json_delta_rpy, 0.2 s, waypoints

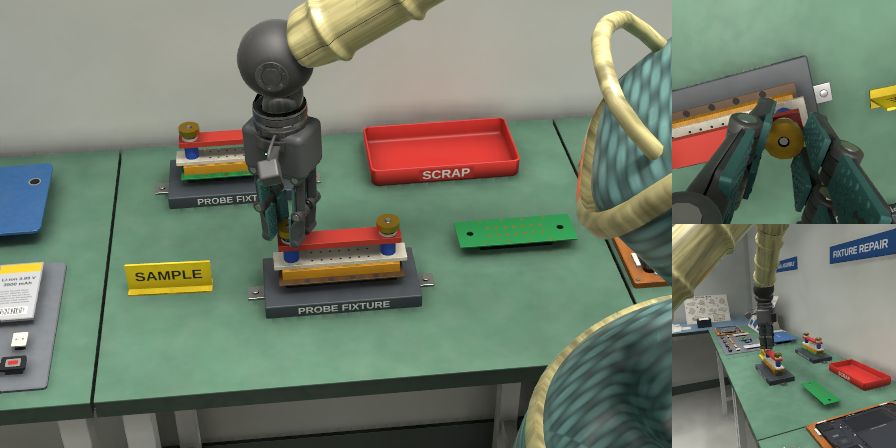R 709 -44 116, 0 -1 -100, 88 48 -1, 25. Camera -243 524 963, 66 -44 -61, -57 -82 -3

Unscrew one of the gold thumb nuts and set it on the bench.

{"arm": {"position": {"x": 0.6, "y": 0.7, "z": -1.3}, "rotation": {"roll": 0.7, "pitch": 0.1, "yaw": 29.3}, "grip": 0.17}}
